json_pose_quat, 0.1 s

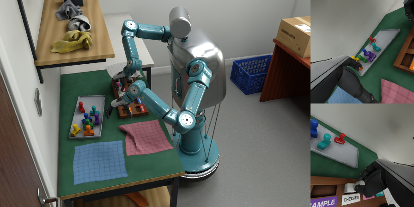R 505 -35 882, -1 -3 -100, 81 -59 1, 13, tips 16 32 124, 21 58 125, 4 62 126. L 548 264 917, 0 0 -100, -94 33 1, 96, tips 15 12 123, 21 -106 124, 4 -106 125. Base. Camera 660 1445 1901, -20 -77 -61, -97 25 1
{"right": {"position": [0.505, -0.035, 0.882], "rotation": [0.011, 0.892, 0.452, -0.011], "gripper": 0.013, "thumb": [0.016, 0.032, 0.124], "index": [0.021, 0.058, 0.125], "middle": [0.004, 0.062, 0.126]}, "left": {"position": [0.548, 0.264, 0.917], "rotation": [0.001, 0.578, -0.816, -0.003], "gripper": 0.096, "thumb": [0.015, 0.012, 0.123], "index": [0.021, -0.106, 0.124], "middle": [0.004, -0.106, 0.125]}, "base": [0.000, 0.000, 0.000]}

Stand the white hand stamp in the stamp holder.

{"right": {"position": [0.505, -0.035, 0.876], "gripper": 0.000, "thumb": [0.016, 0.045, 0.120], "index": [0.021, 0.052, 0.123], "middle": [0.004, 0.053, 0.122]}, "left": {"position": [0.548, 0.265, 0.917], "middle": [0.004, -0.107, 0.126]}}
